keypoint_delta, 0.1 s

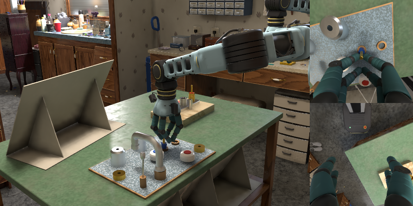R 447 271 1273, 0 100 0, -90 0 -43, 112, tips 19 -66 131, 19 66 131, -19 66 131, -19 -66 131. L 28 452 994, 0 100 -1, 83 1 56, 4, tips 19 10 131, 19 -10 132, -19 -5 131, -19 8 131. Base. Camera 1356, -1 32 95, 100 3 0

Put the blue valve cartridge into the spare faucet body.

R500500500 L501495500496500498503500503t500487495i500521490m500518489r500482490 B500500500
